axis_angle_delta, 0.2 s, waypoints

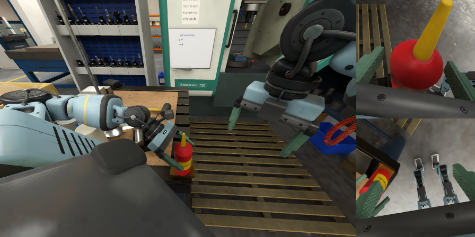R 428 58 1155, 0 0 -100, 0 -100 0, 110. L 347 209 1015, 28 -78 -56, -94 -34 0, 95. Camera 153 59 1371, 57 54 -63, 69 -73 0

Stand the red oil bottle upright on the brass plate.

right position: 0.0 0.0 0.0
left position: -0.5 1.4 0.7; rotation: 0.49 -0.05 0.87 0.1
